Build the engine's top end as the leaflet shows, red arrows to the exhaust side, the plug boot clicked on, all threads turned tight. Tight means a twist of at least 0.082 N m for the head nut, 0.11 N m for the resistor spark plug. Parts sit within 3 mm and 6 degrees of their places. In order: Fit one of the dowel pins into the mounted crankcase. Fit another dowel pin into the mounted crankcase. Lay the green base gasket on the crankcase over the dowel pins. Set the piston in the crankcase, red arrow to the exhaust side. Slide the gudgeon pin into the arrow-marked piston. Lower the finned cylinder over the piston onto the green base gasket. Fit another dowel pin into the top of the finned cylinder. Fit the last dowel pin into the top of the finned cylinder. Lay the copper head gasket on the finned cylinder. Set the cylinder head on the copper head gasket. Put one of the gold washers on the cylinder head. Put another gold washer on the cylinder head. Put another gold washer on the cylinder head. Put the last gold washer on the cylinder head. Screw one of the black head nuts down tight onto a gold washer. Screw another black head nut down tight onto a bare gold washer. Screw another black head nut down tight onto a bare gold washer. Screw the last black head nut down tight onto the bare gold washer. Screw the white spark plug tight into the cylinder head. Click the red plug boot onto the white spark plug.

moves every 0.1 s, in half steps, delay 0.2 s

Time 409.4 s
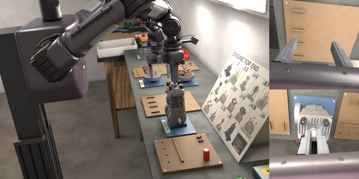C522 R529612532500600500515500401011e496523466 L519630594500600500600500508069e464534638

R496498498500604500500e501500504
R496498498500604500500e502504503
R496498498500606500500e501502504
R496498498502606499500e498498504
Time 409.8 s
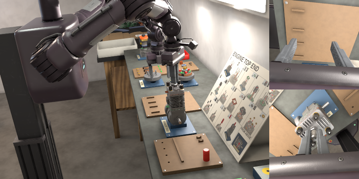C522 R529612532500600500439500421011e497523467 L519630594500600500600500508069e464534638

R496498498502604499500e500502503
R496498498500604500500e502504503
R496498498501606502500e504504505
R496498498503606500500e501500504
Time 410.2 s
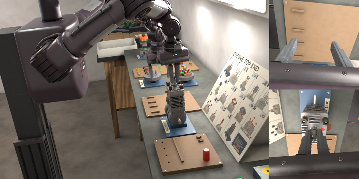C522 R529612532500600500401500489011e496523466 L519630594500600500600500508069e464534638

R496498498500606500500e502506503
R496498498500598500510e501502504
R496498498500560500507
R498498497500520500500
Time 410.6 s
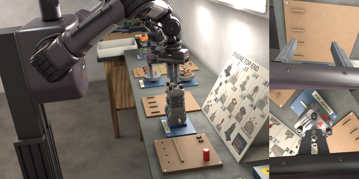C522 R529612532500600500424500564011e497523466 L519630594500600500600500508069e464534638

hold
hold
R499500498
hold
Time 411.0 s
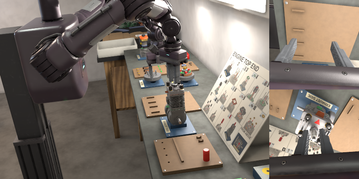C522 R529612532500600500443500582021e497523467 L519630594500600500600500508069e464534638

hold
hold
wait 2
R498498497500454500509e490486507
R498498497500408500500
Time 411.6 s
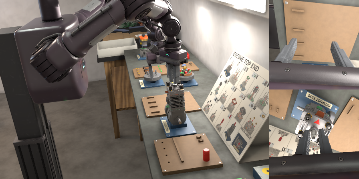C522 R529612532500600500443500582018e497523467 L519630594500600500600500508069e464534638

R496498498500394500500
R496498498500392500500e484474515
R498498497500392500500
R498498497500392500500
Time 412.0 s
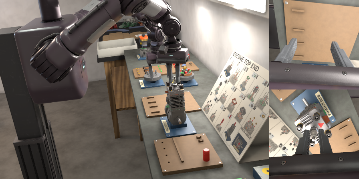C522 R529612532500600500405500531023e494519468 L519630594500600500600500508069e464534638

R498500497500392500500e479478519
R499498498500392500500
R499498498500392500500
R498498497502392499500
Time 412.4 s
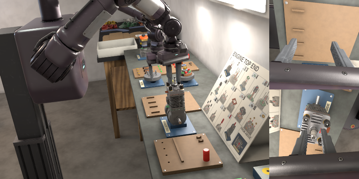C522 R529612532500600500413500451027e490513471 L519630594500600500600500508069e464534638

R498498497502392499500
R498498497500392500500e499498508
R498498497500392500500e507506502
R499500498500392500500e505504504
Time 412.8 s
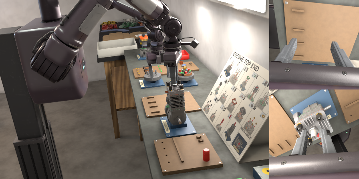C522 R529612532500600500477500403027e485509474 L519630594500600500600500508069e464534638

R499500498500394500500e502502506
R498498497500392500500e502502503
R498498497500392500500e502504503
R498498497500392500500e501502504
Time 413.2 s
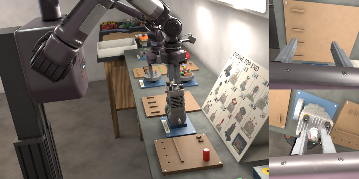C522 R529612532500600500556500417027e486509474 L519630594500600500600500508069e464534637

R498498497500392500500e501502504
R496500498500400500500e504506502
R496510498500438500500
R499518498500478500500
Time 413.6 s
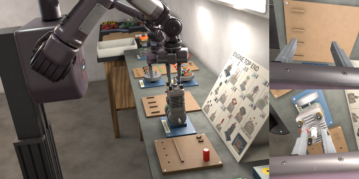C522 R529612532500600500599500485027e485509474 L519630594500600500600500508069e464534638

R499514498
hold
hold
R498498497502500499474
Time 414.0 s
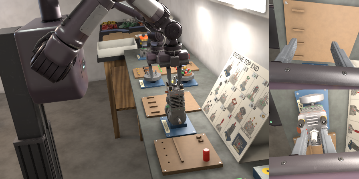C522 R529615532500600500600500503027e486510475 L519630594500600500600500508069e464534638

R498498497
hold
hold
hold
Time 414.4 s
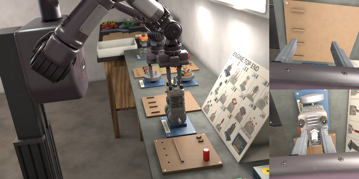C522 R529615532500600500600500503027e486510475 L519630594500600500600500508069e464534638

hold
hold
hold
R496498498500544500500
R496498498501588502500
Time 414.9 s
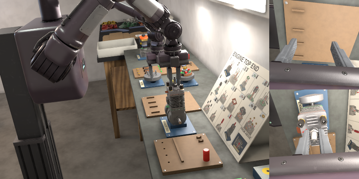C522 R529615532501600500600499503018e486510475 L519630594500600500600500508069e464534638

R496498498501604502500
R496498498500604500500
R498498497501604502500
R498498497501604502500
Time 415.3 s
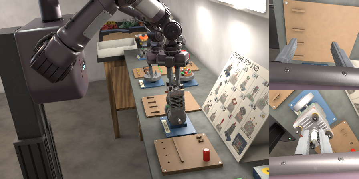C522 R529615532501600500583499444018e490513472 L519630594500600500600500508069e464534638

R498498497500602500500
R498498497500602500500e518524494
R498498497500604500500
R498498497500604500500
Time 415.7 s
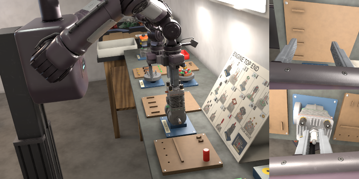C522 R529615532500600500519500402018e494520468 L519630594500600500600500508069e464534638

R498498497502604499500e512524496
R498498497500604500500e504508502
R498498497500602500500e504506502
R498498497500602500500e501502504
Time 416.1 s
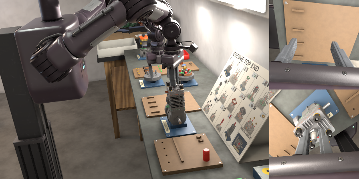C522 R529615532500600500443500418018e498525466 L519630594500600500600500508069e464534638

R496498495500604500500e502506503
R496498495500604500500e500500503
R496498495500604500500e500498503
R496498495500602500500e499498506
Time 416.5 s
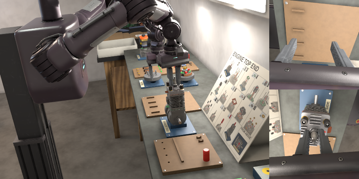C522 R529615532500600500401500483018e498525466 L519630594500600500600500508069e464534638

R496498495500602500500e501502504
R496498495500604500500e501502504
R496498495500604500500
R496498495500596500500e510518500
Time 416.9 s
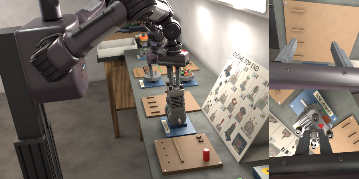C522 R529615532500600500418500558018e498525466 L519630594500600500600500508069e464534638

R496496495500560500500
R495496496500522500500
hold
hold
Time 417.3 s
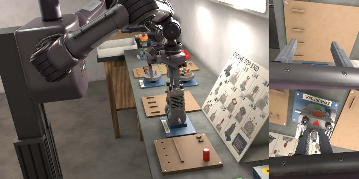C522 R529615532500600500460500591019e499527466 L519630594500600500600500508069e464534638

R498496497500504500510
R498496497500504500505
hold
hold
hold
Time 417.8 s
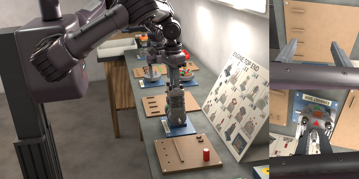C522 R529615532500600500461500592019e499527466 L519630594500600500600500508069e464534638

hold
hold
hold
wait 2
R496474498e486474508
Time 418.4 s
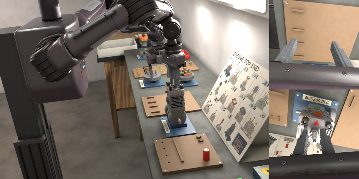C522 R529615532500600500462500592023e499527466 L519630594500600500600500508069e464534638

R496450495e476458505
R499440483e475460497
R505450466500500500509e473462485
R512482440e482478466
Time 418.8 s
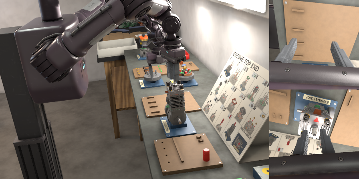C522 R529608532500600500462500592023e496522466 L519630594500600500600500508069e464534638

R519516415500502500500e496502445
R521538409e501516439
R519548413e502522443
R516552415500502500500e503526448
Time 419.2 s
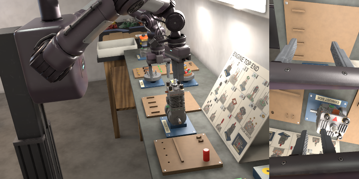C522 R533606517500600500463500593032e492517457 L519630594500600500600500508069e464534638

R515552418e501526452
R515552418e500528454
R515552418500502500500e504544449
R517552417
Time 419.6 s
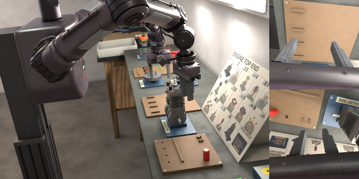C522 R537618499500600500463500593032e492522445 L519630594500600500600500508069e464534638

R519554415e500546454
R518552418499502498500e499548456
R517552419
R513550428500502500500e496544468
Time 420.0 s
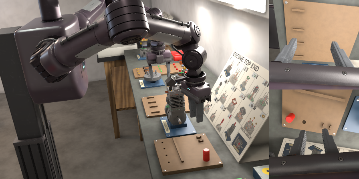C522 R541630481500600500465500593032e491532433 L519630594500600500600500508069e464534638

R511548439e498546474
R507544462e503544485
R502536486e506534495
R499520498e507518502
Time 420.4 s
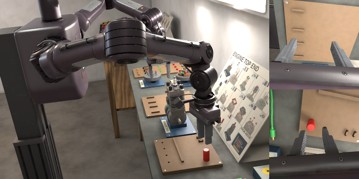C522 R544642466500600500466499594032e490541424 L519630594500600500600500508069e464534638

Re505508504
hold
hold
hold
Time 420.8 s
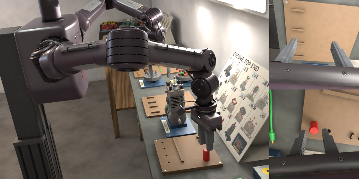C522 R545645465500600500466500594032e490546423 L519630594500600500600500508069e464534638

hold
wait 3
R497520500
R497538500
R500538500
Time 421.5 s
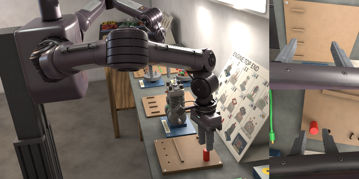C522 R545646465500600500466500594032e490546423 L519630594500600500600500508069e464534638

R500526500499502498500
R497514500
hold
hold
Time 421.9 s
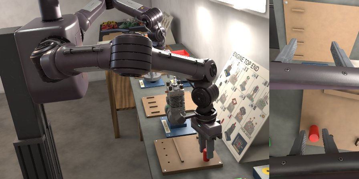C522 R545654465500600500467500594032e492550424 L519630594500600500600500508069e464534638

R497498500500500500468
hold
hold
hold
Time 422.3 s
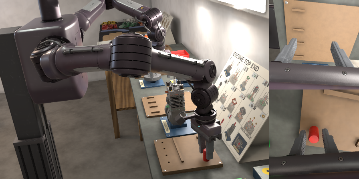C522 R544654465500600500467500594032e492550424 L519630594500600500600500508069e464534638

hold
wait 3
R498472504
R495448514
R487436540e502468513
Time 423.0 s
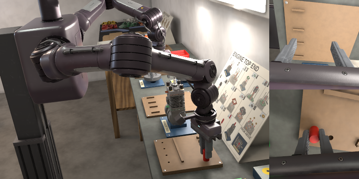C522 R544654465500600500467500594019e492550424 L519630594500600500600500508069e464534638

R480434566e511466527
R478432580e516468538
R479432584
R480432586e515460549
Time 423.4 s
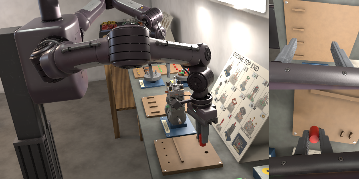C522 R542641473501600500467500594019e492544426 L519630594500600500600500508069e464534638

R479432584e512452556
R476432584e508448560
R476432584e503446563
R477432583e500452566
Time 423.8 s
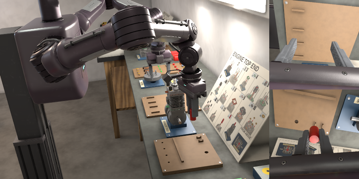C522 R538626492500600499467501594019e495535436 L519630594500600500600500508069e464534638

R479432581e495450569
R479434581e491454570
R477434583e487456572
R478436580e480458573
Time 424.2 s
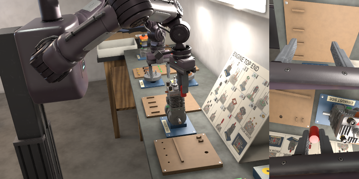C522 R534611511500600499467501594019e494523450 L519630594500600500600500508069e464534638

R480442573e484470568
R486480548e497494545
R494516522
R498520504
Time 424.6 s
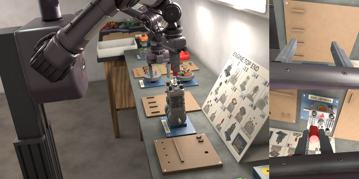C522 R529597529500600499467501594019e490514465 L519630594500600500600500508069e464534638

hold
hold
hold
hold
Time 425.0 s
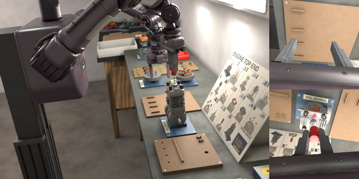C522 R529600533500600500467500594019e491515468 L519630594500600500600500508069e464534637

hold
R499500496
hold
hold
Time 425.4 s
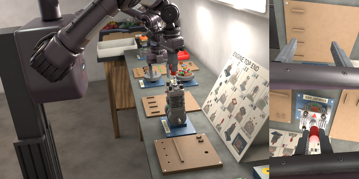C522 R529600533500600500467500594019e491515468 L519630594500600500600500508069e464534638

hold
hold
R498500497502498499500
R499504496
R498508494
